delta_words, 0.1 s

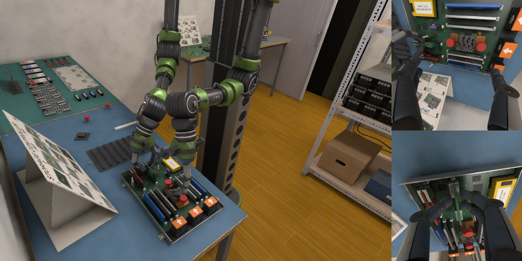R -143 655 689, 12 99 -6, 79 -6 61, 13, tips 0 -16 145, 12 15 146, -12 14 146. L -35 551 560, -28 95 12, 59 26 -77, 126, tips 0 75 145, 12 -74 147, -12 -74 146. Base. Camera 702, 4 57 82, 100 -7 0

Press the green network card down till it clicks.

R right 2 down 1 away 1 tipnear 2 ccw 2 tipleft 3 open 2t500499500i500500500m500502500 L right 0t500499500i500500500m500500500 B500500500
